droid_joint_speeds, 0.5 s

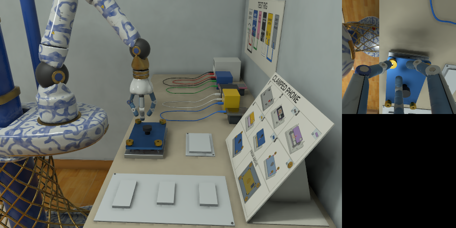R joints -47 15 -46 133 18 39 10, 377 26 81, -1 1 -100, 92 -40 -1, 38, tips 0 -27 147, 23 13 146, -24 13 147. Torso joints 486. Base. Camera 532 -991 505, -4 92 -38, 100 4 -1

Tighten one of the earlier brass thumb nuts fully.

[0.44, 0.09, 0.45, -0.22, -0.12, 0.07, -1.92, 0.73, 0.000, 0.000, 0.000, 0.000, 0.000, 0.000, 0.000, 0.000, 0.000, -0.001, 0.000, 0.000, 0.000]
